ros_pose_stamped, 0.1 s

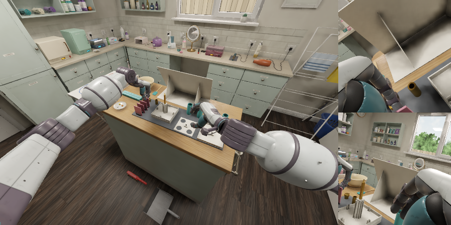R 570 -124 202, 43 37 -83, 90 -7 43, 50, tips 22 23 153, 30 93 155, 6 94 154. L 885 175 103, 0 1 -100, -88 47 1, 0, tips 22 -48 153, 30 -67 154, 6 -68 154. Base. Head 0 43. Camera 133 0 648, 73 0 -68, 0 -100 0
right_pose: {position: {x: 0.5704, y: -0.1236, z: 0.2023}, orientation: {x: 0.670, y: 0.682, z: 0.293, w: 0.024}}
right_gripper: {position: 0.0501}
right_thumb: {thumb_x: 0.0215, thumb_y: 0.0230, thumb_z: 0.1531}
right_index: {index_x: 0.0298, index_y: 0.0935, index_z: 0.1547}
right_middle: {middle_x: 0.0058, middle_y: 0.0935, middle_z: 0.1543}
left_pose: {position: {x: 0.8846, y: 0.1754, z: 0.1029}, orientation: {x: 0.514, y: -0.858, z: -0.003, w: 0.000}}
left_gripper: {position: 0.0000}
left_thumb: {thumb_x: 0.0216, thumb_y: -0.0477, thumb_z: 0.1526}
left_index: {index_x: 0.0302, index_y: -0.0672, index_z: 0.1542}
left_middle: {middle_x: 0.0057, middle_y: -0.0681, middle_z: 0.1539}
base: {forward: 0.0000, left: 0.0000, turn_left: 0.000}
head: {pan: 0.003, tilt: 0.750}

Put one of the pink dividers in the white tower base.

right_pose: {position: {x: 0.5699, y: -0.1237, z: 0.2024}, orientation: {x: 0.670, y: 0.682, z: 0.293, w: 0.024}}
right_gripper: {position: 0.0508}
right_thumb: {thumb_x: 0.0217, thumb_y: 0.0223, thumb_z: 0.1533}
right_index: {index_x: 0.0297, index_y: 0.0935, index_z: 0.1543}
right_middle: {middle_x: 0.0059, middle_y: 0.0931, middle_z: 0.1544}
left_pose: {position: {x: 0.8823, y: 0.1719, z: 0.1346}, orientation: {x: 0.514, y: -0.858, z: -0.004, w: 0.000}}
left_gripper: {position: 0.0006}
left_thumb: {thumb_x: 0.0224, thumb_y: -0.0577, thumb_z: 0.1492}
left_index: {index_x: 0.0292, index_y: -0.0600, index_z: 0.1522}
left_middle: {middle_x: 0.0058, middle_y: -0.0659, middle_z: 0.1531}
base: {forward: 0.0000, left: 0.0001, turn_left: 0.000}
